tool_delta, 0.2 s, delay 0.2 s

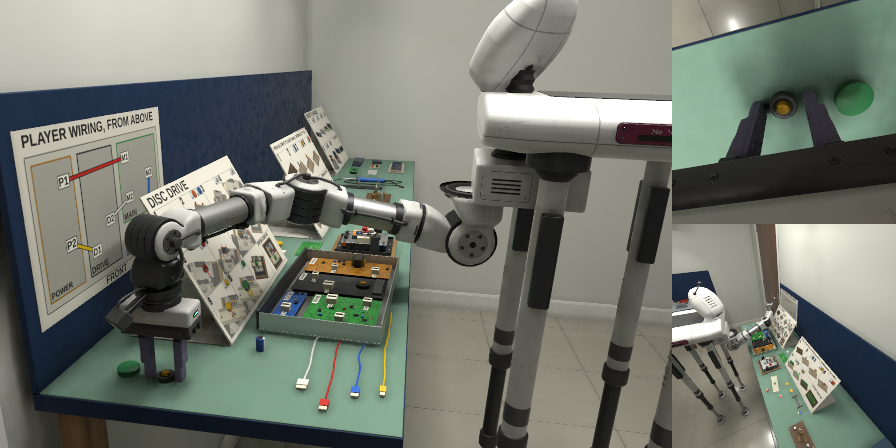R -260 478 729, 0 100 0, -99 0 15, 40. Base. Camera 1312, 1 30 95, 100 -2 0

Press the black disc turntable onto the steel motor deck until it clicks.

R500500500500500500460 B500500500
